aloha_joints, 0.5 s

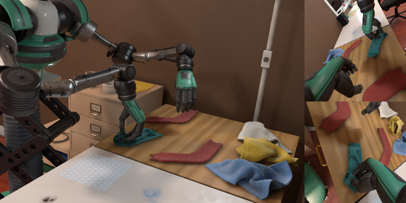R joints 66 41 -72 110 56 -85 45, 435 -89 207, -40 -14 -90, 85 30 -43, 3, tips 16 42 122, 21 59 124, 4 61 124, -12 59 122, -28 61 110. L joints 59 28 -37 78 74 -81 -48, 586 112 263, 1 0 -100, -25 97 0, 42, tips 15 -18 124, 21 -75 125, 4 -75 126, -13 -76 122, -27 -78 109. Torso joints 201. Base. Camera 748 -1023 670, -22 92 -33, 97 25 7
[1.025, 0.480, -0.650, 1.359, 1.286, -1.413, -0.834, 0.44, 0.015, -0.018, 0.124, 0.021, -0.075, 0.125, 0.004, -0.075, 0.126, -0.013, -0.076, 0.122, -0.027, -0.078, 0.109, 1.156, 0.716, -1.255, 1.927, 0.982, -1.490, 0.793, 0.03, 0.016, 0.042, 0.122, 0.021, 0.059, 0.124, 0.004, 0.061, 0.124, -0.012, 0.059, 0.122, -0.028, 0.061, 0.110, 0.201, 0.000, 0.000, 0.000]

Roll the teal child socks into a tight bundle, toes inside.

[1.025, 0.480, -0.650, 1.359, 1.286, -1.413, -0.834, 0.44, 0.015, -0.018, 0.124, 0.021, -0.076, 0.125, 0.004, -0.075, 0.126, -0.013, -0.076, 0.122, -0.027, -0.078, 0.109, 1.189, 0.644, -1.252, 1.811, 1.079, -1.584, 0.742, 0.16, 0.015, 0.031, 0.125, 0.021, 0.062, 0.126, 0.004, 0.063, 0.126, -0.012, 0.064, 0.122, -0.028, 0.065, 0.110, 0.201, 0.000, 0.000, 0.000]
